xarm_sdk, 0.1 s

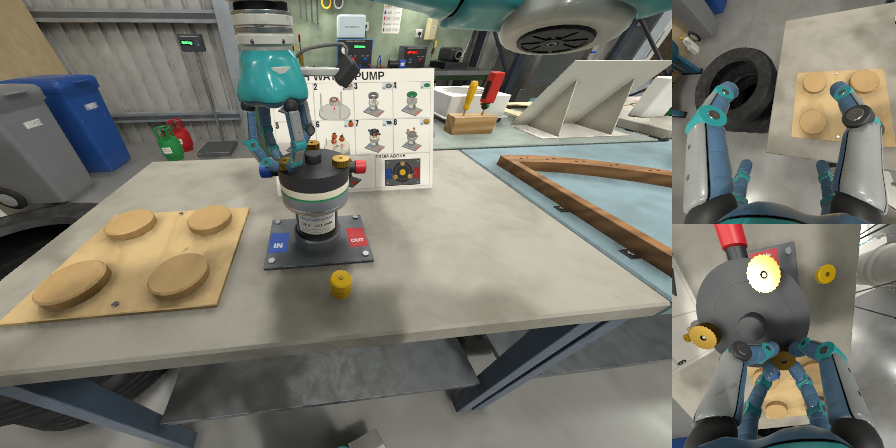R 469 -83 186, 0 0 -100, -30 95 0, 19, tips 0 -17 123, 16 0 122, 0 16 122, -16 0 122. L 451 313 284, 71 5 -71, 37 -88 30, 122, tips 0 68 123, 68 0 123, 0 -67 124, -68 0 123. Base. Head -23 39. Camera 156 -33 318, 72 -30 -63, -38 -92 0
right.set_servo_cartesian([468.8, -83.1, 185.5, -179.9, -0.1, -162.3])
right.set_gripper_position(130)
right.move_thumb(0.0, -16.5, 122.5)
right.move_index(16.4, 0.0, 121.8)
right.move_middle(0.0, 16.2, 122.2)
right.move_ring(-16.4, 0.0, 122.4)
left.set_servo_cartesian([450.9, 312.6, 283.8, 156.8, -39.7, 38.1])
left.set_gripper_position(825)
left.move_thumb(0.0, 68.4, 123.4)
left.move_index(67.9, 0.0, 123.5)
left.move_middle(0.0, -67.4, 123.7)
left.move_ring(-68.1, 0.0, 123.3)
base.move(0.0, 0.0, 0.0)
head.move(-22.6, 39.1)

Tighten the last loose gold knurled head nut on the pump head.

right.set_servo_cartesian([468.3, -83.7, 186.1, -179.9, -0.1, -185.8])
right.set_gripper_position(31)
right.move_thumb(0.0, -11.0, 119.5)
right.move_index(9.9, -0.5, 118.9)
right.move_middle(0.0, 8.2, 118.7)
right.move_ring(-7.9, -0.5, 118.4)
left.set_servo_cartesian([450.6, 312.5, 283.9, 156.8, -39.7, 38.1])
left.set_gripper_position(828)
left.move_thumb(0.0, 68.4, 123.8)
left.move_index(68.1, 0.0, 123.4)
left.move_middle(0.0, -66.8, 123.5)
left.move_ring(-67.4, 0.0, 123.7)
